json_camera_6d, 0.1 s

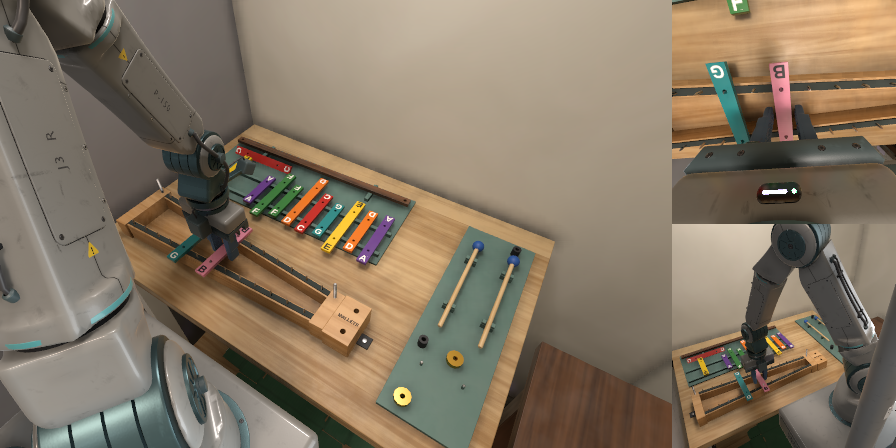R -211 47 727, -1 68 73, 84 40 -36, 30. Camera 1436, 1 -68 -73
{"arm": {"position": [-0.211, 0.047, 0.727], "rotation": [0.536, -0.612, 0.582, 0.844, 0.396, -0.361], "gripper": 0.030}}

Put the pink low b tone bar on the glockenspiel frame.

{"arm": {"position": [-0.212, 0.047, 0.727], "rotation": [0.536, -0.612, 0.582, 0.844, 0.396, -0.361], "gripper": 0.035}}
